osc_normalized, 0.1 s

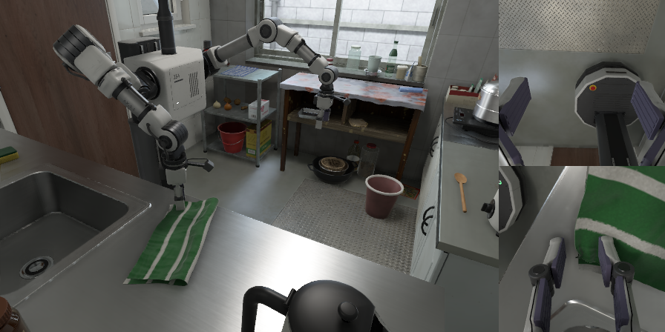R 473 -481 18, -2 3 -100, 62 -79 -4, 33. L 680 248 46, 0 0 -100, 0 -100 0, 96. Camera 1020 -1051 582, -41 76 -50, 88 48 1

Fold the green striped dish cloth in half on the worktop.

[0.009, -0.009, 0.002, -0.004, 0.004, -0.003, 0.45, 0.000, 0.000, 0.000, 0.000, 0.000, 0.000, -1.00]
